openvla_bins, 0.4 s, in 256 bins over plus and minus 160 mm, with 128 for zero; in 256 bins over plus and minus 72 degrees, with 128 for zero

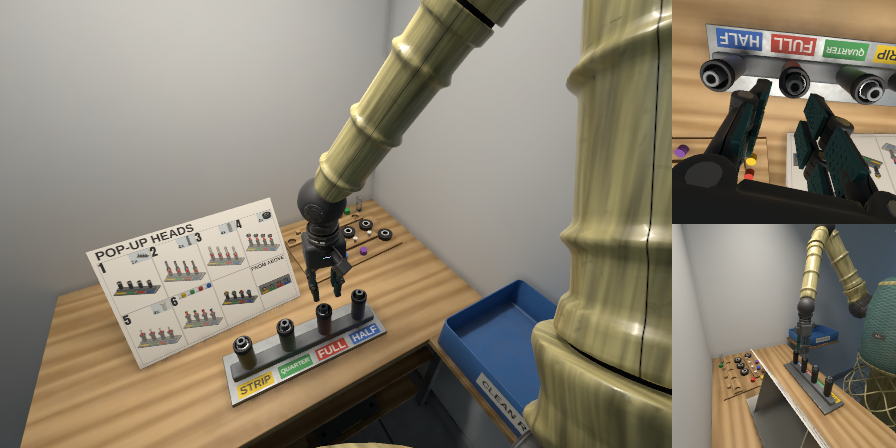R -25 139 663, 0 78 63, -97 16 -20, 36. Base. Camera 712, 0 -78 -63

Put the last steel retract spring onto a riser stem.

148 76 197 128 128 128 95 128 128 128
